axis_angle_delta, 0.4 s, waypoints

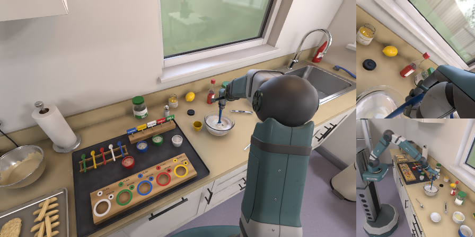R 690 -76 179, 8 -8 -99, 100 -5 9, 0, tips 16 34 124, 23 52 126, 7 46 124. Base. Head -2 44. Camera 21 171 752, 71 -2 -70, -3 -100 0

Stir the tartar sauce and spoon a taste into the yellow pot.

position: -3.3 3.8 1.4; rotation: 0.00 0.03 1.00 3.2; gripper: 0.0; thumb: 0.3 1.2 -0.4; index: -0.2 -1.3 -0.6; middle: 0.0 0.1 0.0
base: 0.0 0.0 0.0
